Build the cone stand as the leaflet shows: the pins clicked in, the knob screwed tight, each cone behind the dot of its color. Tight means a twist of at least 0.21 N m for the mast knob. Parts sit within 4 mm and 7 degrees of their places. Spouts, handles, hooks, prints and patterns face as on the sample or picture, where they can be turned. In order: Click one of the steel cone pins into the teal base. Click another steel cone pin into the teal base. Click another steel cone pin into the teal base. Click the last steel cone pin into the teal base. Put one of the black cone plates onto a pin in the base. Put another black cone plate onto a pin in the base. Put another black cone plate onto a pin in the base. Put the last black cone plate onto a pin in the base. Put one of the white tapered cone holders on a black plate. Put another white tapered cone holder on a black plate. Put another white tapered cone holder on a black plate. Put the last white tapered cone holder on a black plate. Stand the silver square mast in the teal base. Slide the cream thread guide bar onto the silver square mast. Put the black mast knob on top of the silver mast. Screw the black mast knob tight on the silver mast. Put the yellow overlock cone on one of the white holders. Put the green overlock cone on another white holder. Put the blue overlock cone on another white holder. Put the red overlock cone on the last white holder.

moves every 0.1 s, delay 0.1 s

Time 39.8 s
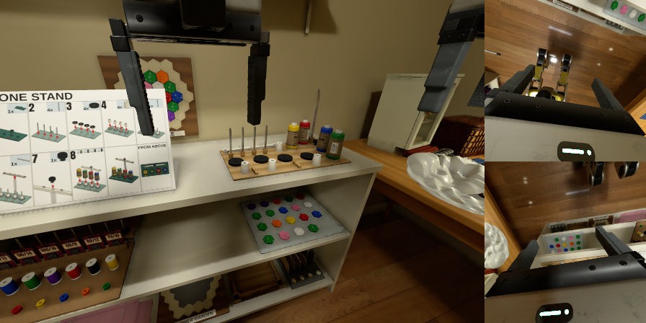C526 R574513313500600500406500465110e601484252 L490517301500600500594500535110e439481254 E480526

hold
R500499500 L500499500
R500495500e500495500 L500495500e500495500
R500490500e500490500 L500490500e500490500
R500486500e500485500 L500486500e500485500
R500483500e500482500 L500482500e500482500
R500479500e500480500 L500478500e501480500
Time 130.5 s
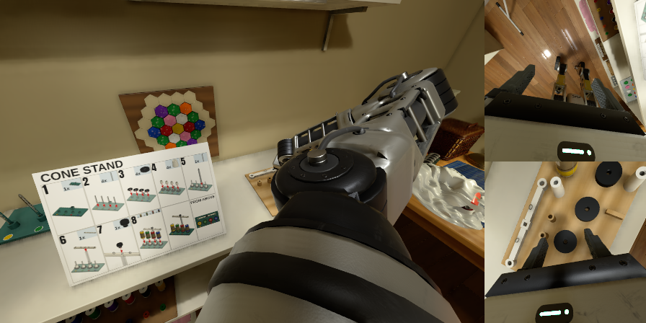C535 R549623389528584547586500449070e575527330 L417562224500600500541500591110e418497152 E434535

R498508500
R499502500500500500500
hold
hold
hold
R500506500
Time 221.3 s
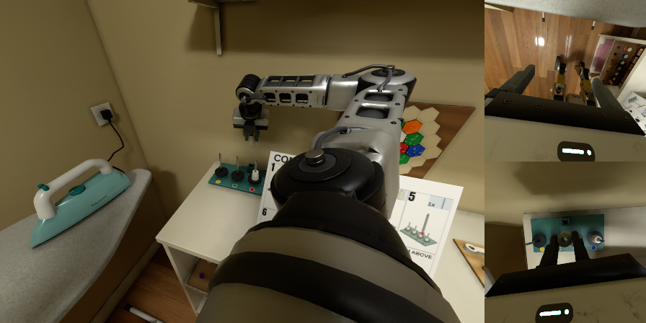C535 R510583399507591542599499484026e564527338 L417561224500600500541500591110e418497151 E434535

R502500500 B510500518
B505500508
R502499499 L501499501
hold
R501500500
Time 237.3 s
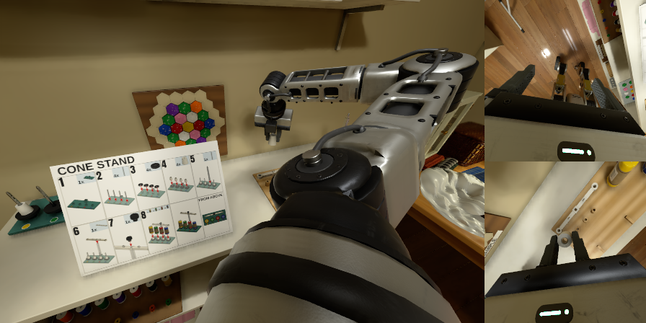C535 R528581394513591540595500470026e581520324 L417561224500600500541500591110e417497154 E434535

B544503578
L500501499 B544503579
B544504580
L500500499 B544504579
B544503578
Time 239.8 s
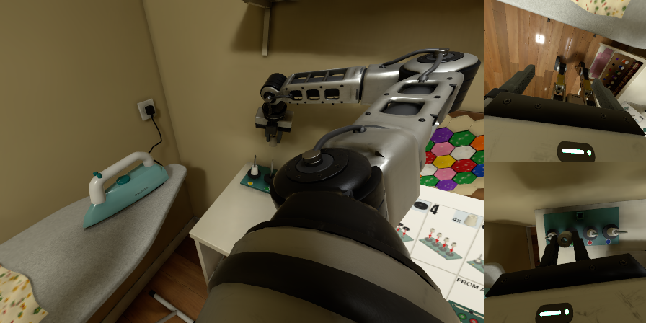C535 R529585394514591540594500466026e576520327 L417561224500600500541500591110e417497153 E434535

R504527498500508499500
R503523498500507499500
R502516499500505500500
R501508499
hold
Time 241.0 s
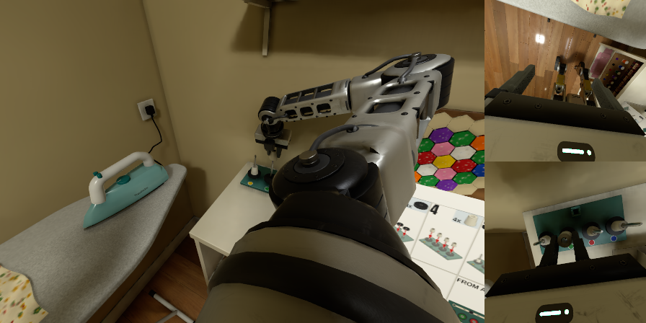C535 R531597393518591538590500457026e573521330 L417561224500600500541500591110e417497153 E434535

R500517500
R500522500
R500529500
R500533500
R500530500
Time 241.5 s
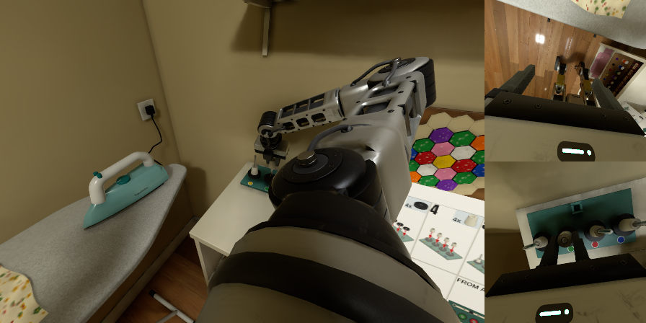C535 R531611393518591538590500456026e569524335 L417561224500600500541500591110e417497153 E434535

R499524500
R500517500e494508506
R500511499e497505503
R500505500e498503502
Re499502501
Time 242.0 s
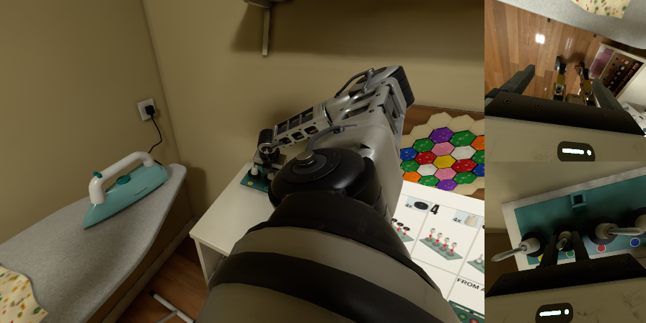C535 R531621393518591538590500456026e566527338 L417561224500600500541500591110e417497153 E434535

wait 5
R501501500
hold
hold
R499501499
R497501498
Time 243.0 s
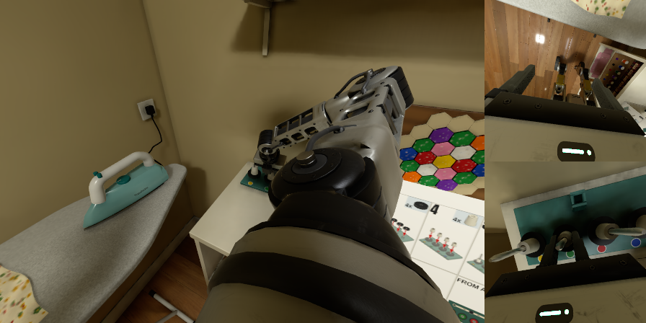C535 R531621393518591538590500457026e566527338 L417561224500600500541500591110e417497153 E434535

R495501498
R493501497
R492501497
R490501496
R488501496
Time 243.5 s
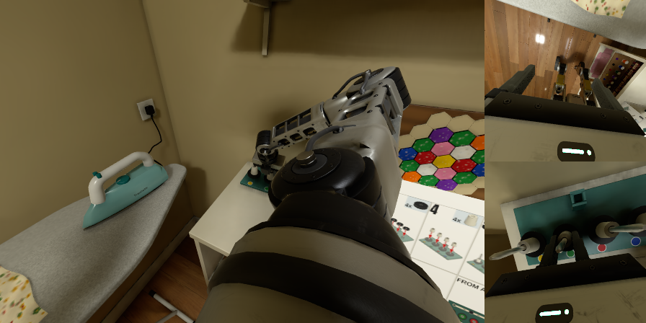C535 R530621393520590538590499456026e565527338 L417561224500600500541500591110e417497153 E434535

R486501495
R484501494499499503500
R482502494
R481502494
R480502494
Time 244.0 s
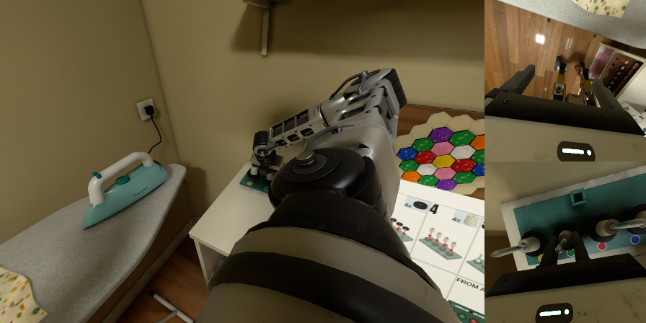C535 R529621392523589539589497455026e564528339 L417561224500600500541500591110e417497153 E434535

R479502494
R478502494
R482502495
R485502496
R484502495
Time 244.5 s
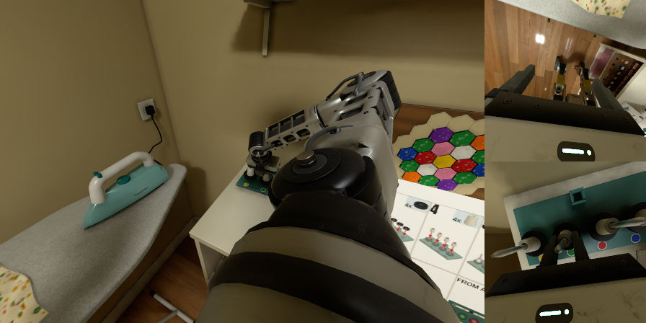C535 R525621391522590538589498455026e563529340 L417561224500600500541500591110e417497153 E434535

R483502495
hold
hold
hold
R488502497
R485502496
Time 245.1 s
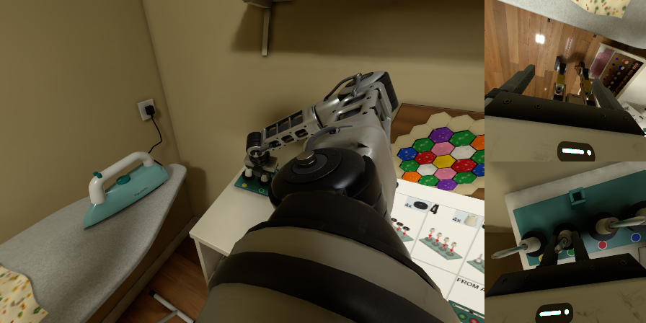C535 R523621390522590538589498455026e562529341 L417561224500600500541500591110e417497153 E434535

R483502495
R482502494
R483502495
hold
R492502498
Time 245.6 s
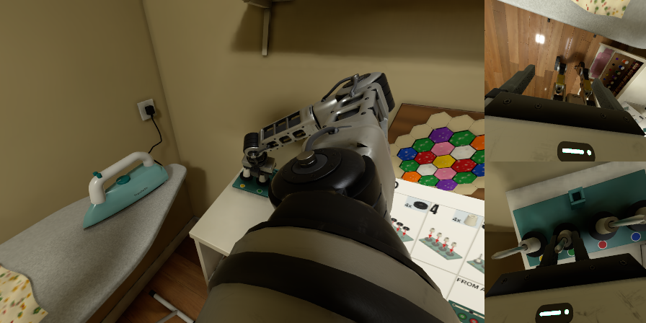C535 R521621389522590538589498455026e561530341 L417561224500600500541500591110e417497153 E434535

R496502499
R498502499
R500502499
hold
hold
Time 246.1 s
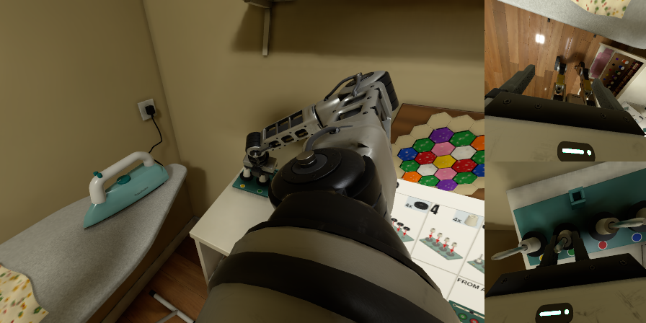C535 R522621389519590538590500456026e563529340 L417561224500600500541500591110e417497153 E434535

R500500500500500500500
hold
hold
hold
R500500500500500500516
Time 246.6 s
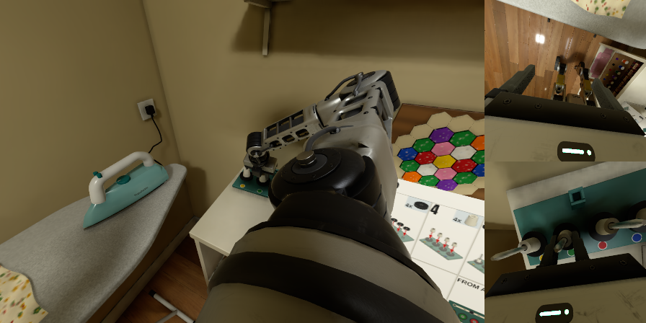C535 R522621389519591538590500456026e563529340 L417561224500600500541500591110e417497153 E434535

hold
hold
hold
hold
R500493500
R500483499
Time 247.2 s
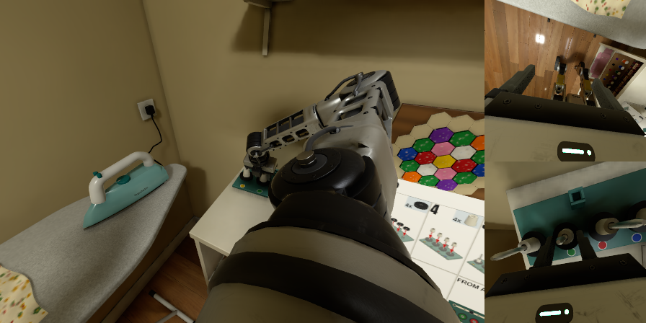C535 R522621389519591538590500456042e563529340 L417561224500600500541500591110e417497153 E434535

R500468499
R500456500500500500488
R506451501500503499500
R513452502502508499500
R522463503503512498500e513495487
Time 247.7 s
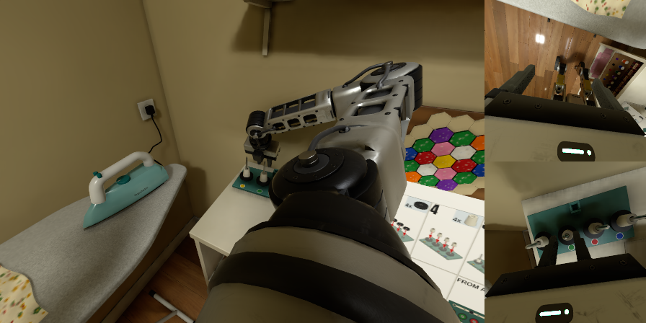C535 R524599389520590538588500453030e571523333 L417561224500600500541500591110e417497153 E434535

R529475504504515497500
R532483506505517496500
R532487505505518495500
R530489504504516496500
R527490504504514496500
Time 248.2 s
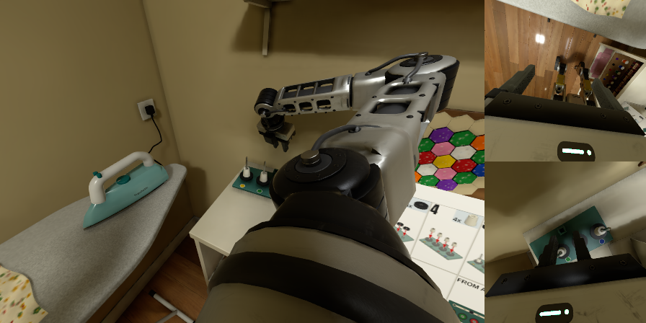C535 R538588391536586537572500431030e574521329 L417561224500600500541500591110e417497153 E434535

R522492503503512497500
R514495501502508498500
R507497500501504498500
hold
hold
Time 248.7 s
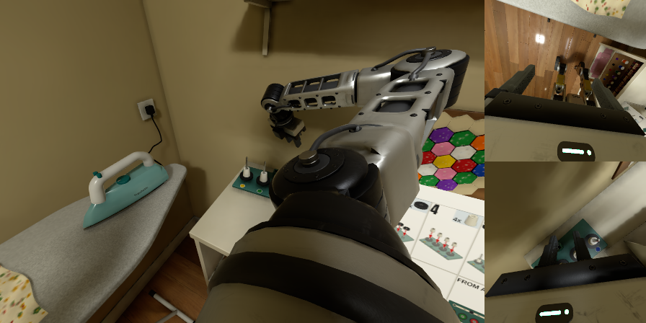C535 R548584393547582534558500419030e575519328 L417561224500600500541500591110e417497153 E434535

hold
hold
hold
R499500501
hold
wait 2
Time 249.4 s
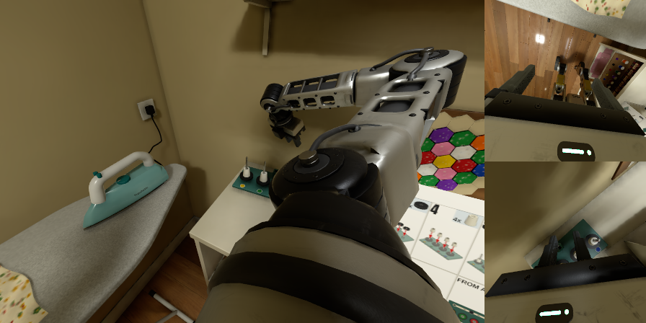C535 R548584393547582534558500419030e574519328 L417561224500600500541500591110e417497153 E434535

B499500500
B494500496
B486500490
B477500485
B469501480
R502500499 B462501474
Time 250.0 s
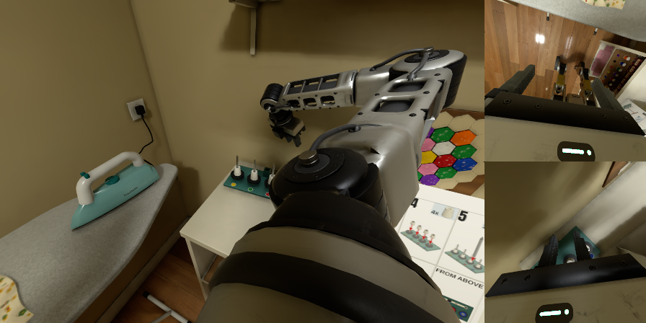C536 R548584393547582534558500419030e572519330 L417561224500600500541500591110e416497153 E434535

B456501469
B449502466
B444502462
L501499500 B440502459
R501500500 B436502456
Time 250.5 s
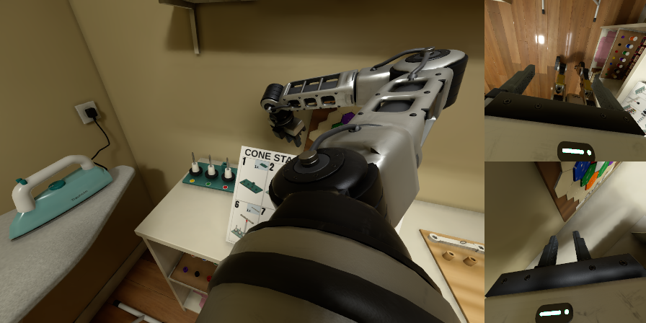C535 R548584393547582534558500419030e575519328 L417561224500600500541500591110e417497153 E434535

B434503455
B432503454
B431503453
B432503453
B434503454
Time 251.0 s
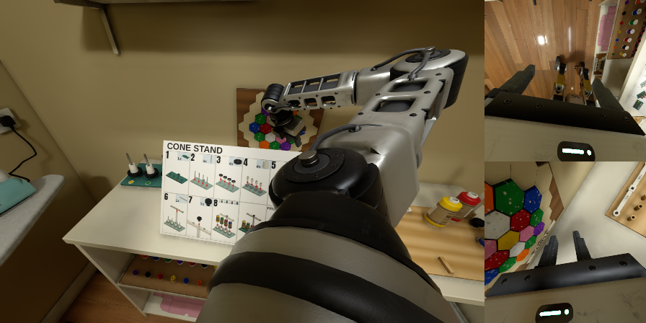C535 R548584393547582534558500419030e569519331 L417561224500600500541500591110e415497153 E434535

B436503456
B439503459
B443502462
B448501465
L499501500 B454501468
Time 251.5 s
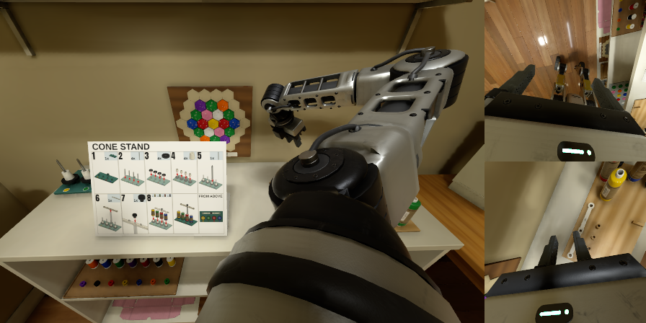C535 R548584393547582534559500419030e570519330 L417561224500600500541500591110e415497153 E434535

B461501473
B469501478
R498500500 B476501484
B484500489
R498500500 L499500500 B492500495
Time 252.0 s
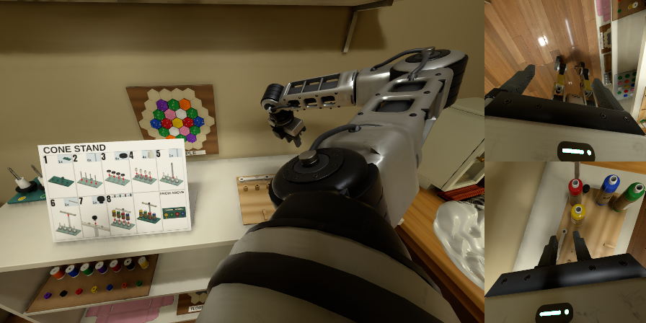C535 R548584393547582534559500419030e573519329 L417561224500600500541500591110e416497153 E434535

L499500500
hold
hold
hold
hold
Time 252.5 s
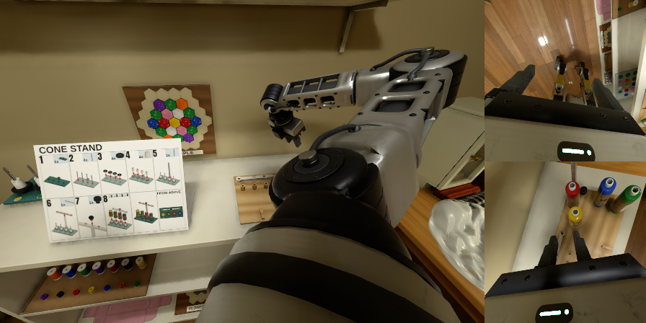C535 R548584393547582534558500419030e574519328 L417561224500600500541500591110e417497153 E434535

hold
R501500501
R508499504501503499500
R518499507501506498500
R529498512501509497500
R539497517502512497500
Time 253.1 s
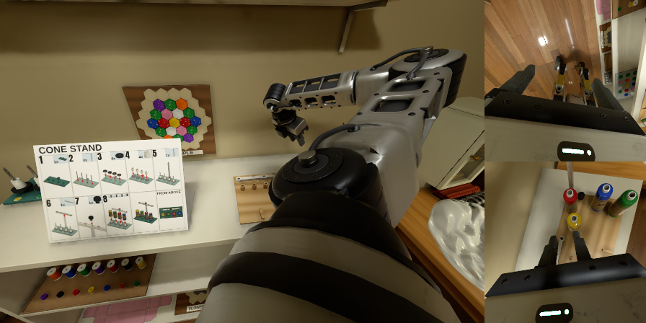C535 R556583396552580530551499414030e574519329 L417561224500600500541500591110e417497153 E434535

R543497519503514496500
R545497519502514495500
R545497519502514495500
R544497518502514495500
R541498517501513495500
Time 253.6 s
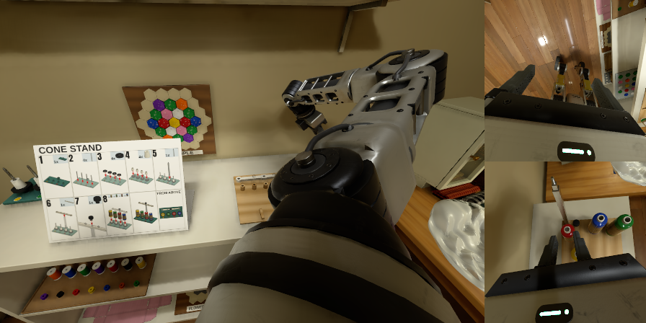C535 R580582406565574517526500403030e570521333 L417561224500600500541500591110e417497153 E434535

R535501515501511496500
R523506510501508497500
R513509506501504498500
R505506503
hold
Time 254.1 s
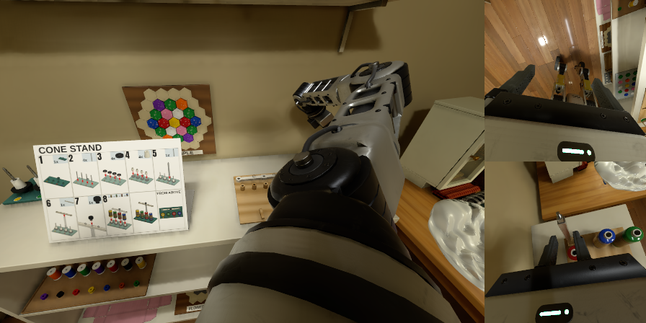C535 R592584411570571509513500401030e565525338 L417561224500600500541500591110e417497153 E434535

hold
hold
hold
R506508500
R513515500500499500500e501507502
R517518502
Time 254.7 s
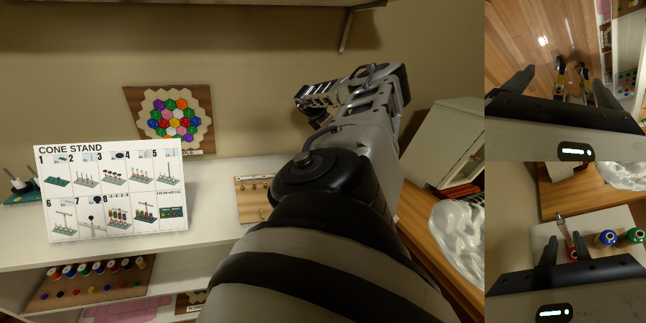C535 R594587411570571510514500401030e565525338 L417561224500600500541500591110e417497153 E434535

R517518503
R513514502
R509509501
hold
hold
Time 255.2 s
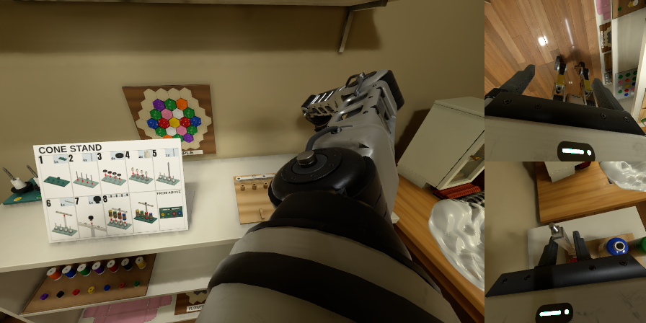C535 R601594412570571510514500401030e564529340 L417561224500600500541500591110e417497153 E434535

hold
R500500500500500500470
hold
hold
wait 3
R500491500
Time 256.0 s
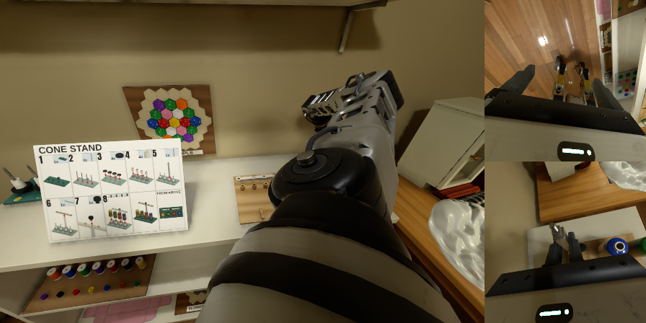C535 R601594412570571510515500401013e564529340 L417561224500600500541500591110e417497153 E434535

R500479500
R501464500
R500453500
R496448498500499500500
R489450497500496500500e510485488
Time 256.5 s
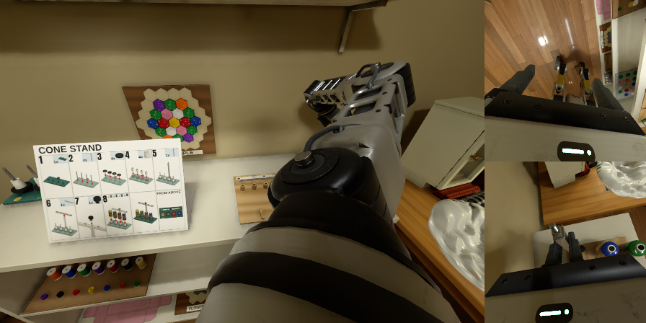C535 R601580412570571510515500401013e567524337 L417561224500600500541500591110e417497153 E434535

R478459495500491499500
R466471493500487499500
R459485490500485500500
R456496490500484500500
R455504490500484500500
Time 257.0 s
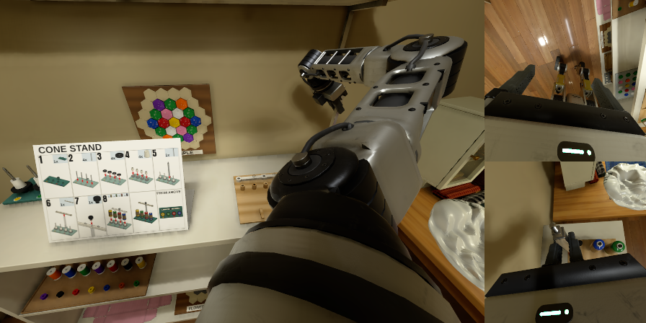C535 R584560408566570526536500407013e574514327 L417561224500600500541500591110e417497153 E434535

R454509489500483501500e507499492
R454510489499483501500e506503495
R454510489499483500500e502502499
R453510489500484500500
R454512490500484501500
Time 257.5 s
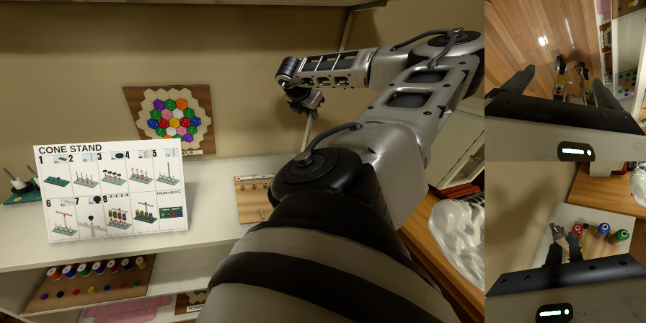C535 R558564402555570545564500423013e576514325 L417561224500600500541500591110e417497153 E434535

R462520491499486501500
R471526493499489500500
R483525496500494500500
R493519498
R499509499
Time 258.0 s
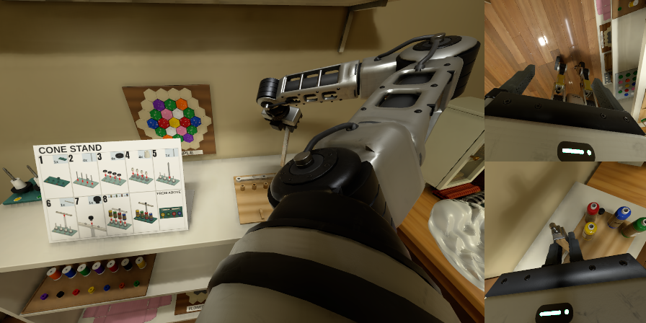C535 R542576399545571555578500437013e573516328 L417561224500600500541500591110e417497153 E434535

hold
R500500500
hold
hold
B505500503
B513500509
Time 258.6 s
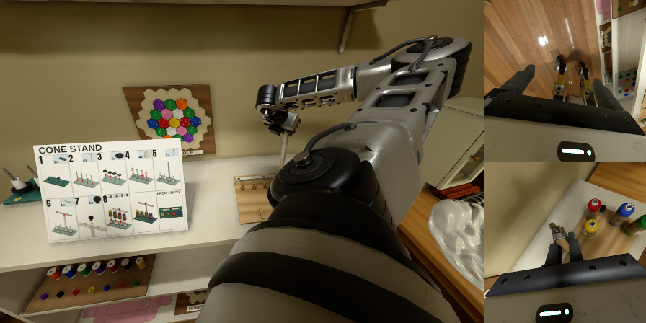C535 R542577399545571555578500437013e572516328 L417561224500600500541500591110e417497153 E434535

B522500515
B530501520
R498499500 B538501525
R498499500500499500500 B545501530
B551501535
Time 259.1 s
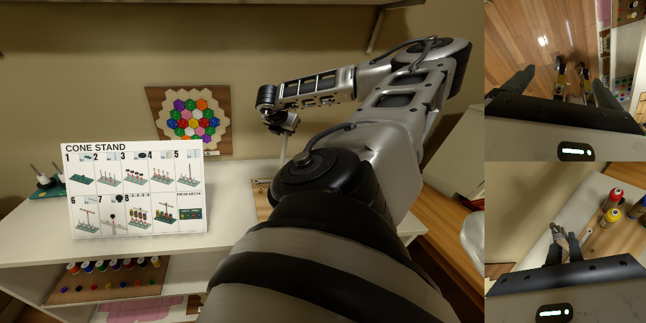C535 R542577399544571555578500437013e569516330 L417561224500600500541500591110e415497153 E434535

B557502539
L499500499 B561503542
B564503544
B567503545
B568503546
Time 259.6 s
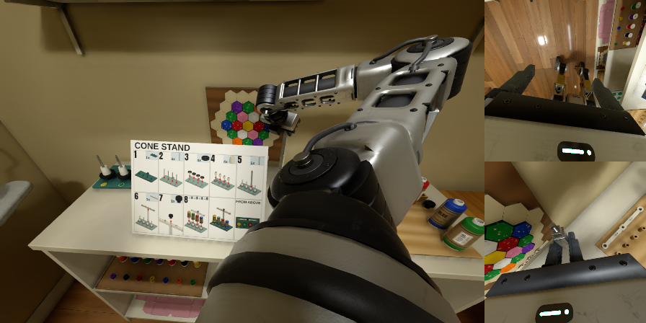C535 R542577399544571555578500438013e573516328 L417561224500600500541500591110e417497152 E434535

B568503546
B567502545
B564502544
B560503542
B556503538
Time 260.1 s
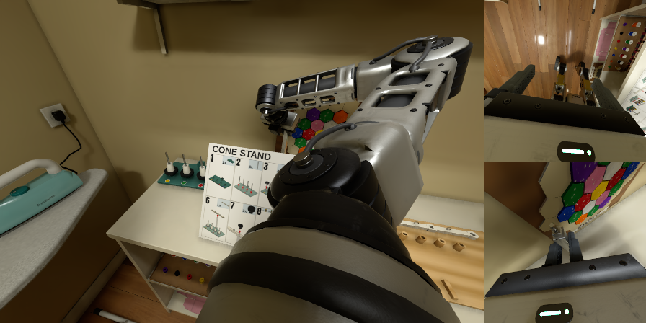C536 R542577399544571555578500437013e574516328 L417561224500600500541500591110e417497152 E434535

B551502534
L501500500 B545501530
B538500526
B530500521
B521500515
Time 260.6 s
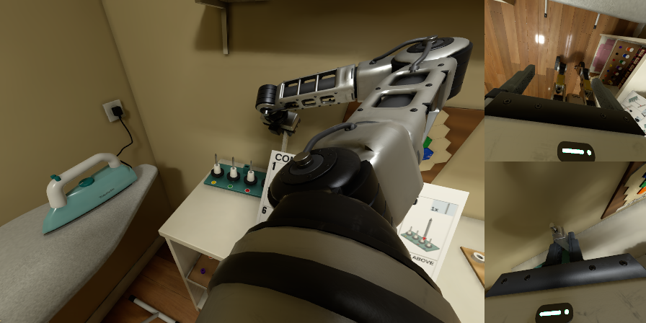C536 R542577399544571555578500437013e572516329 L417561224500600500541500591110e417497152 E434535

R502499499 B513500509
hold
hold
R500500500 B500500500
R492501504500497500500
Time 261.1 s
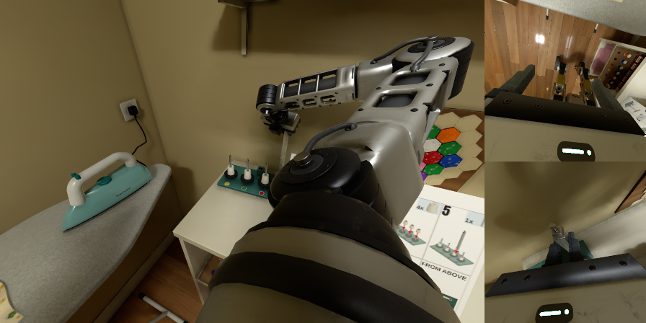C535 R542577399544571555578500438013e573516328 L417561224500600500541500591110e417497153 E434535

R483502508500493500500
R477504511500490500500
R473504513501488500500
R470505514501487500500
R471505514501487500500
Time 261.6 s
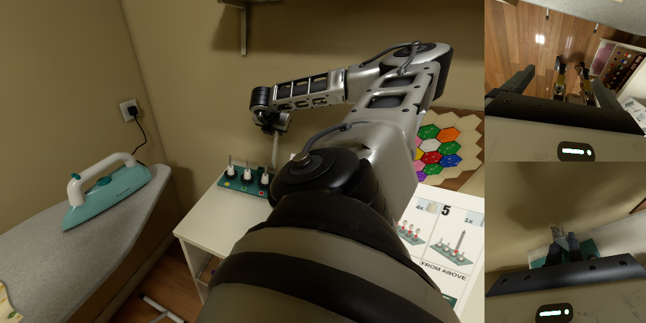C535 R531579404534571562587500451013e569519333 L417561224500600500541500591110e417497152 E434535

R477503511500490500500
R485502507500493500500
R492501503
hold
hold
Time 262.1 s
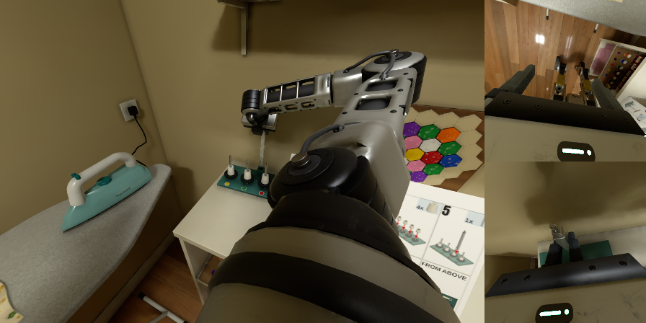C535 R522581408525570566593500464013e567521336 L417561224500600500541500591110e417497152 E434535

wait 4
R501499500
hold
hold
hold
R499505500
R498511499
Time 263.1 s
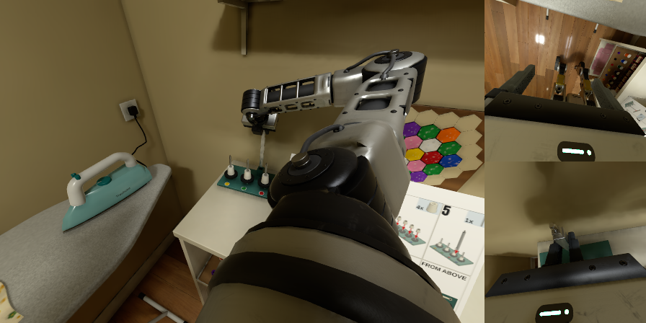C535 R522581408526570566593500464013e567521336 L417561224500600500541500591110e417497152 E434535

R498512499
R499511500
R500510500
R500510500
R500510500
